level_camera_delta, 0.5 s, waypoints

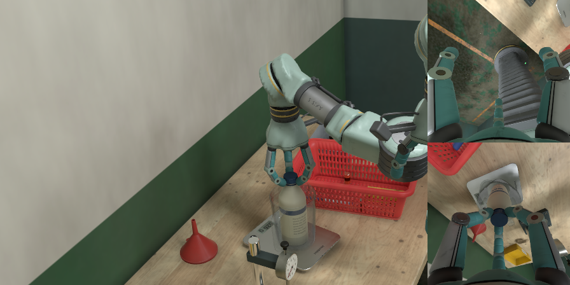R 79 679 1058, 0 100 1, -5 1 -100, 24, tips 0 -19 146, 18 10 146, -17 10 146. L 266 496 689, 0 100 0, -54 0 84, 142, tips 0 82 147, 71 -41 147, -71 -41 147. Camera 868, -6 47 88, 99 13 0

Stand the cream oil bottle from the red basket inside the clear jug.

R500497499500500500502t500498500i502501500m498501500 L501499500500500500500
